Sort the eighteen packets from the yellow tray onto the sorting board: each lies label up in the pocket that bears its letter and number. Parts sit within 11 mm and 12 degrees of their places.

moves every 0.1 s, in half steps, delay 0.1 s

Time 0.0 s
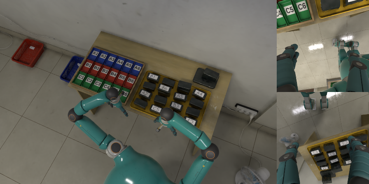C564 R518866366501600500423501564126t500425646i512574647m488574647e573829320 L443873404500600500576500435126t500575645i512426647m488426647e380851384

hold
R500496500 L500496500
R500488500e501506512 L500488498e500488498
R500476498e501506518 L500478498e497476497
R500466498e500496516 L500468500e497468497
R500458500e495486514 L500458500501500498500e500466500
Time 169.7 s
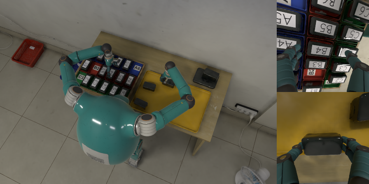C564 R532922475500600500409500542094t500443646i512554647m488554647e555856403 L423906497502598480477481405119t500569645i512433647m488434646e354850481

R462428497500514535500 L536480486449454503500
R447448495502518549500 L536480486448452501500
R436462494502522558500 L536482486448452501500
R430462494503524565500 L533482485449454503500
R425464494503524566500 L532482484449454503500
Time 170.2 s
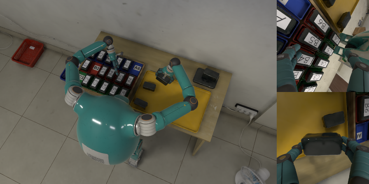C564 R519904474464593504423468554094t500442646i512554647m488553647e559854398 L434900492520577440517437424118t500568645i512433647m488433646e363855483

R425464494503524566500 L532482484448452501500
R425466494503524565500 L532482484448452501500
R424466492503524566500 L533482481448454501500
R422466493503524566500 L533482481448454501500
R424466492503524565500e468576448 L533482481448454501500
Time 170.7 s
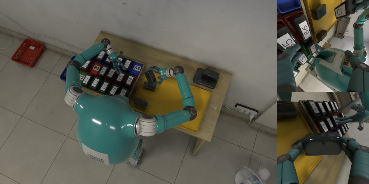C564 R497893472419554520470431566094t500442646i512554647m488553647e558870387 L444895487550544425542412477118t500568645i512433647m488433646e362864479

R427468493504524562500e459576453 L534482478447454504500
R434472494503522556500 L541482475447452504500e454532461
R450480496501516541500 L554482469450454500500
R466486498501510528500 L567482464452456501500
R484494498500504515500 L567486464461466502500
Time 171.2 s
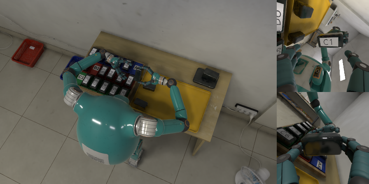C564 R479883471408506539523428565094t500442646i512554647m488553647e547889375 L457889481581511442540417540118t500568645i512433647m488433646e351874470

R495498498501502506500 L557490470472476501500
L536494482485484500500
L516498491
hold
L500502500500500500500
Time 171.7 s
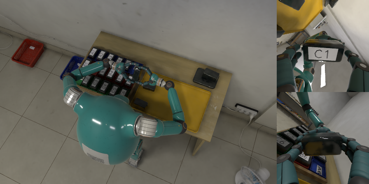C564 R477883471409500542530430565094t500442646i512554647m488553647e544892373 L469886475591500459529429564118t500568645i512433647m488433646e351880465

hold
L500500500
hold
hold
L503500501496502502500t500490500i500508500m500509500
L505500502495502502500t500487500i500512500m500513500
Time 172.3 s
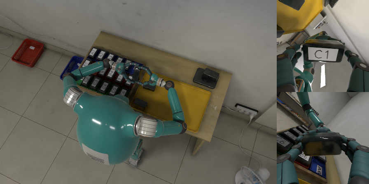C564 R477883471409500542530430565094t500442646i512554647m488553647e544892373 L469886475591500459529429564118t500568645i512433647m488434646e351880465

L505500502t500488500i500511500m500512500
Lt500493500i500511500m500512500
Lt500494501i500511500m500500501
Lt500501501i500499500m500502501
Lt500499502i500502501m500505501
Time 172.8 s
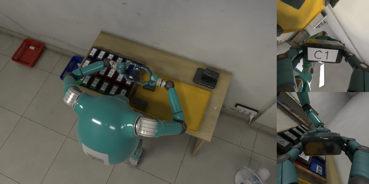C564 R477883471409500542530430564094t500442646i512553647m488553646e544892373 L470886475591500458530431566096t500558645i512446647m488444647e352880465

Lt500493502i500506501m500510501
Rt500511501i500492501m500491501 Lt500489502i500510501m500512501
Rt500504500i500497500m500497500 Lm500510500
R499500498t500499500i500501500m500501500 Lt500486500i500511500m500513500
Rt500498500i500502500m500502500 Li500511500
R504500498t500496500i500503500m500503500 L498500501
R516500493501498497500t500496500i500504500m500504500 L482500508i500511500
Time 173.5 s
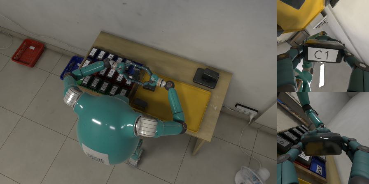C564 R477883471409499542530430564098t500441645i512556647m488556646e544892373 L470886475591500458530431566094t500557646i512446647m488446647e352880465

R532502484500498496500t500494500i500507500m500508500 L463500514500500504500
R538508472499496487500t500496500 L445504514500496515500
R535512465498492477500t500498500m500504500 L429508512502490523500
R515520460498486461500 L407514513503486536500
R495528459496480447500 L387518516501484548500
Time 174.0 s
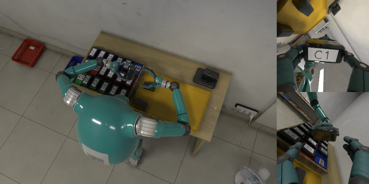C564 R485885464408512537517427566111t500435645i512563647m488563646e549888369 L456888479592513463536435567094t500558646i512447647m488446647e341873464

R488534457495476439500 L376518516500482550500
R486536454495476434500 L371520516501480552500
R484536455495476434500 L371520516502480554500
R483536453495476434500 L372520518502482554500
R483538453495476434500 L373522519502482554500
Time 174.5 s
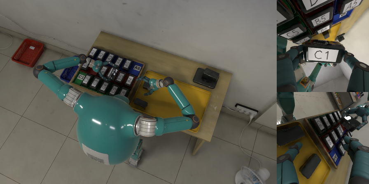C564 R481896451426565517460437566111t500435645i512563647m488563646e561870375 L420894483580557480550456574094t500558646i512447647m488446647e318838456

R484538455495476434500 L372522518502480554500
R482538455495476434500 L372520518502480554500
R480538454496476436500 L373522519502482554500
R481536458495478441500 L373522519502482554500
R485530465497482449500 L375522519502480554500
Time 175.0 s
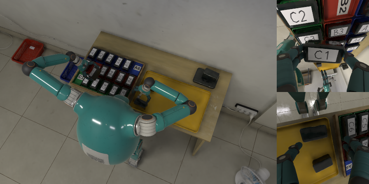C564 R478908438476597502418478553111t500435645i512563647m488563646e557861396 L384900489544590493552481583094t500558646i512447647m488446647e315810447

R489520474499486463500 L381522518503482551500
R493514484498492477500 L392520518503484547500
R499508492498496490500 L416514513501486537500
R499502498 L441510509501490528500
L469506505502496514500
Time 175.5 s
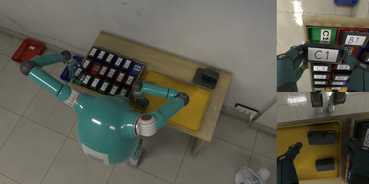C564 R476912433501600500411501546111t500435645i512563647m488563646e547861410 L354905493505600499542499591094t500558646i512447647m488446647e316804444

L490504502
L498502501499500503500
hold
L502498499500500500500
hold
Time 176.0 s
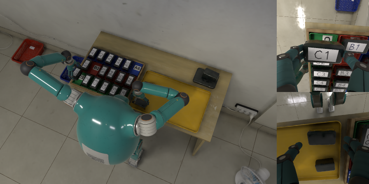C564 R476912433500600500411501546111t500435645i512563647m488563646e547861410 L352906493500600499541501591094t500558646i512447647m488446647e315805445

hold
hold
R502512495500502500500 L500514500
R503526492500504500500 L499532498502502499500
R504544494 L501554497
R503556497 L500568500
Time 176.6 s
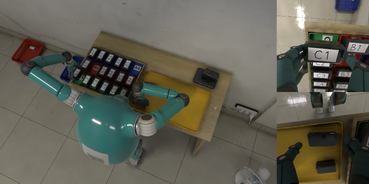C564 R476915432500600499412501547111t500435645i512563647m488563646e548863408 L352909493500600500541500591094t500558646i512447647m488446647e315807445

R501550497 L500566500
R500534500 L500552500
R500516500 L500530500
L500514500
L499508498
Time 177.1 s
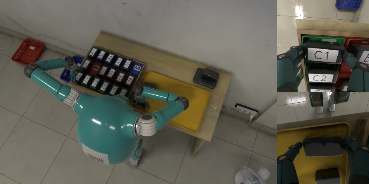C564 R477926431500600500412501547111t500435645i512563647m488563646e547868405 L352923493500600500542500591094t500558646i512447647m488446647e313819448

L499508498
hold
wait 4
R500498504
hold
hold
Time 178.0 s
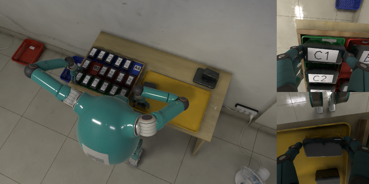C564 R477926432500600500412500547111t500435645i512563647m488563646e547868405 L352924493500600501542499591094t500558646i512447647m488446647e313819448

hold
R499502503t500509500i500492500m500491500 Lt500494501i500506501m500506501
R499504503t500513500i500488500m500487500 L499506498t500499500i500500501m500500501
R499504503i500488500m500487500 Lt500501500i500498500m500498500
Rt500505500i500488500m500488500 L499502498t500503500i500497500m500497500
Rt500500501i500498501m500497501 L501482497t500504500i500497500m500497500
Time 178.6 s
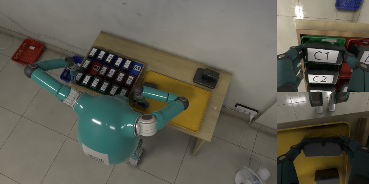C564 R477926432500600500412500547095t500442645i512555646m488555646e547868405 L352924493500600500542500591098t500559645i512445647m488444647e313820448

Rt500507502i500496501m500494501 L505462498499500498500t500507500i500492500m500493500
Rt500514502i500494501m500492501 L523448497500504489500t500507500i500490500m500491500
R502498499 L544444496499508478500
R500482500t500516500i500489500m500488500 L573452492499514468500t500502500
R499462503502502504500i500488500m500487500 L599464486498518455500
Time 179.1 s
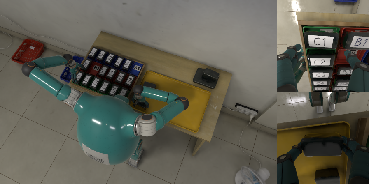C564 R477925432500600499412501547094t500442646i512554647m488554647e547868405 L359913492511599500545495589116t500568645i512435647m488435647e314811446

R500442511501506513500 L616468485498520446500
R502434519502508523500t500514501 L621468486497520444500m500499500
R503442531504512538500 L624468484497520444500
R505456541503518551500 L624470484497520444500e500558524
R507458550503522560500 L625468486498522442500
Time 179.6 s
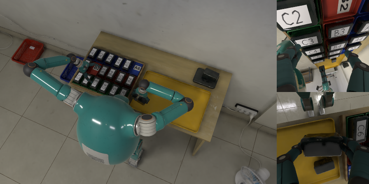C564 R477910438478597503418480554094t500442645i512553647m488553646e554862401 L393904488557582491553472580117t500568645i512434647m488434647e314815448

R507458554504522564500 L625468486498522442500
R503456556507522565500 L625468486499522444500
R502460554505524566500 L625470486499522444500
R505460555505524566500 L627470485497520444500
R502460554505524566500 L632472483497520444500
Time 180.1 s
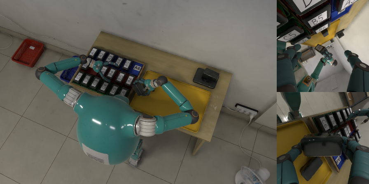C564 R477898453427567516458438567094t500442645i512553647m488553646e561868382 L429894483587542474547445569117t500568645i512434647m488434647e318844457

R499460553505524566500 L639472478499520448500
R499462553505524566500 L641476472499518452500e613612528
R500466548505520559500 L622482470498512466500
R499470542504518553500 L594488471498508477500
R498478529504514538500 L554494483
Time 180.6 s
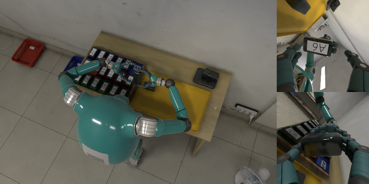C564 R477886468408514536515427567094t500442645i512553647m488553646e551886374 L465887476591503459531430564117t500568645i512434647m488434647e345876465

R498488516503508521500 L519498494
R499494507500504511500 L504500498
hold
hold
hold
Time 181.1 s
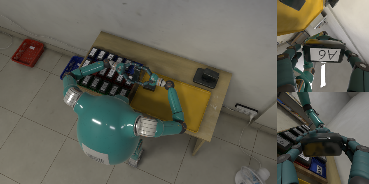C564 R477883471409500541530430565094t500442645i512553647m488553646e543893373 L470887475591501458530429564117t500568645i512434647m488434647e351879466

hold
hold
hold
R499500498
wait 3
L501500502499500498500t500491501i500508500m500508500
L503498503501500497500t500487501i500511500m500511500
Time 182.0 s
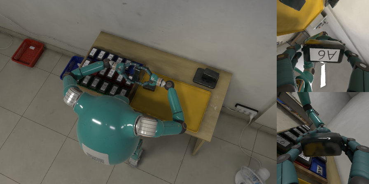C564 R476883471409500541529430565094t500442645i512553647m488553646e543893373 L470887475591501458530429564117t500568645i512434647m488434647e351879466

L503498503t500488500i500511500m500511500
Lt500501500i500511500m500511500
Lt500505500i500499500m500501500
Lt500500501i500502500m500503500
Lt500492502i500505501m500507502
Lt500487502i500509501m500510502
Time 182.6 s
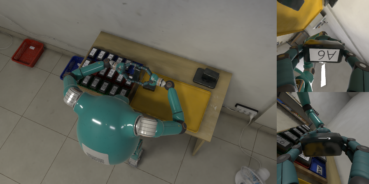C564 R477883471409500541530430565094t500442646i512553647m488553646e543893373 L470887475591500458529429564101t500561646i512444647m488442646e351880465

Li500509501
Rt500511501i500492501m500491501 Lt500487500i500512500m500514500
Rt500504500i500497500m500497500
R499500498t500499500i500501500m500501500
Rt500497500i500502500m500502500
R503500497t500495500i500503500m500502500 L499500503
R517502490t500494500i500504500m500503500 L484500509
R535502485500498496500t500492500i500507500m500509500e520486482 L472502517504504500500t500486500i500514500
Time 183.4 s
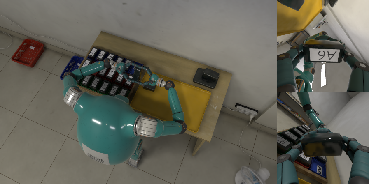C564 R477883471409500541529430565098t500441646i512557647m488556646e544893373 L470887475591500458529429564095t500557646i512446647m488446647e351880465

R548506481501494487500t500496500m500509500e533472485 L476504520513512499500
R553512481501490478500m500505500e538462496 L485506524523522498500
R544522487501484462500 L492510530537532499500
R535528495501478449500m500499500 L494514536545540498500
R530532500500474441500 L493514538549546498500
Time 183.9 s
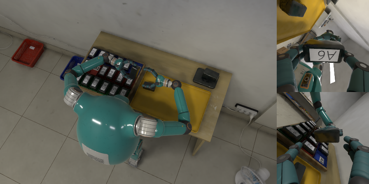C564 R488886466407516534511426566111t500435646i512563647m488565646e552885371 L464888481583508445537419545094t500557646i512446647m488446647e356876471

R528534499500472436500 L493514538552546499500
R523534498501472434500 L493514538554548498500
R516534502501472434500 L495516537554548498500
R509536505499472435500 L498516536554546498500
R503536507500472436500 L501514532552546499500
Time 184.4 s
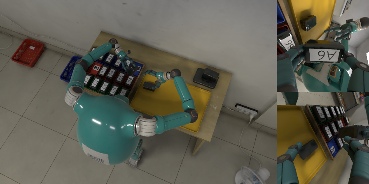C564 R495897465427567512451436560111t500435646i512563647m488564646e559867386 L462893491553539425542411484094t500557646i512446647m488446647e379863482

R496536511500472436500 L504514529552546499500
R490536511502474436500 L506514528554548498500
R486534513502476440500 L510516526554548498500
R486532513502476446500 L512514523552546499500
R489524509501482458500 L516514521552546499500
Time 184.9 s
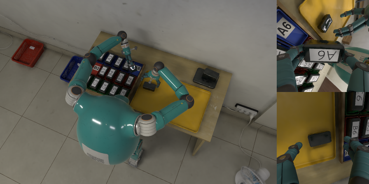C564 R495908468477597500411479541111t500435646i512563647m488564646e553857406 L462898500521574437520433428094t500557646i512446647m488446647e396850486

R492516506500488471500 L518516520551548497500
R496508502501494487500 L517516519553548496500
R498504501500498496500 L516516517551546497500
L514516516547542497500
L513514514540536497500
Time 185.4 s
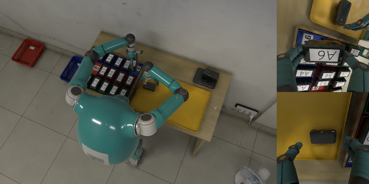C564 R494912469501600500405500531111t500435646i512563647m488564646e546855414 L466903507502597475480476405094t500557646i512446647m488446647e399843487

R499500498 L509510511530526500500
L505506506519516498500
L502504504508508499500
hold
hold
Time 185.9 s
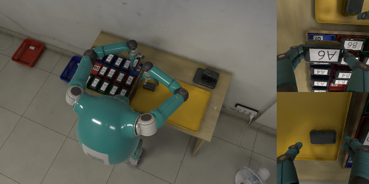C564 R494912469501600500405501531111t500435646i512563647m488564646e546855414 L468905510500600500458500409094t500557646i512446647m488446647e397842487

hold
hold
R501512502500504500500 L503512503
R503528501501506502500 L507530506502498499500
R503552501501504502500 L506556504
R501564502500504500500e493524494 L503570503
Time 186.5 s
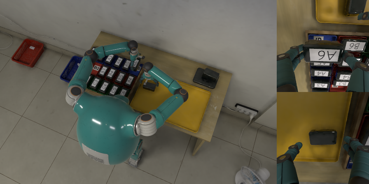C564 R494915469500600500406500533111t500435646i512563647m488564646e546857414 L468909511500600500459500409094t500557646i512446647m488446647e398844487

R500556500 L503564501
R500536500 L501546502
R499518498 L500528500
R500506500 L500512500
L500504500
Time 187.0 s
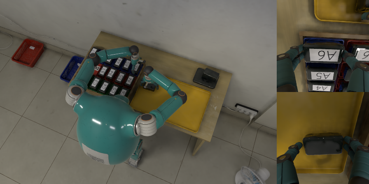C564 R494927469500600500406500535111t500435646i512563647m488564646e544862413 L469923511500600500459500409094t500557646i512446647m488446647e401851485

hold
hold
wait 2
R500500500t500508500i500492500m500491500 L500500500t500492501i500507500m500505500
R500502500t500512500i500488500m500487500 Lt500501500i500501500m500500501
Rt500511500i500488500m500487500 Lt500502500i500498500m500498500
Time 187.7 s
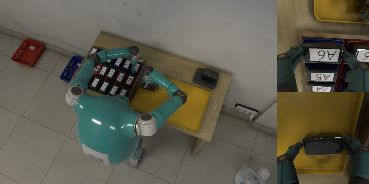C564 R494928469500600500406500535109t500436646i512562647m488562646e544862413 L469923511500600500459500409094t500558645i512446647m488446646e401851484

Rt500507500i500488500m500488500 L498496501t500503500i500497500m500497500
Rt500497501i500499501m500498501 L498480501500500500500t500503500i500496500m500496500
Rt500503502i500496501m500495501 L499460498498498501500t500506500i500492500m500492500
Rt500511502i500494501m500493501 L498448496491492500500t500508500i500490500m500490500
R500498500t500514501i500492500m500491500 L496448491481482502500t500506500
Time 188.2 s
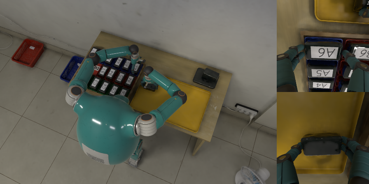C564 R494928469500600500406500535095t500441646i512553647m488553647e544862413 L469919511500600500459500409104t500562645i512441647m488441647e400849485

R500482500t500516500i500489500m500488500 L494460487469472503500
R498458501501500502500m500487500 L494472481459462501500
R496432502500504509500i500488500 L492476477452456501500
R494416501500508520500 L489476476448454501500t500499500
R491428500500514535500 L489476476448454501500
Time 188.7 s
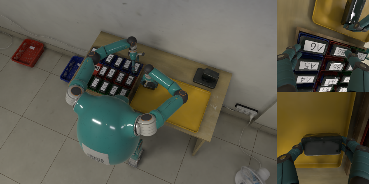C564 R494919469497600500407497536092t500443646i512552647m488552647e546859413 L467909506504595469488470405118t500568645i512434647m488434647e402847485

R487448501500520548500 L489478476449454503500
R483460501499522557500 L489478474449454503500
R481460502500526564500 L487476475448454501500
R479460503501528565500 L484478474446452502500
R479462503501526565500 L486478473446452502500
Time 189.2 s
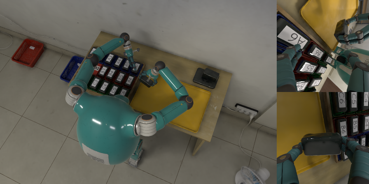C564 R489903470453588505426458552092t500443646i512552647m488552647e553862402 L465902498526570434526429435117t500568645i512434647m488434647e397853485

R478464501500526564500 L486478473448454501500
R478464499501528565500 L487478471448454501500
R478464499501526565500 L486478469448454501500
R476464500500526564500 L486476469446454502500
R476466500501526561500 L490478467446452502500
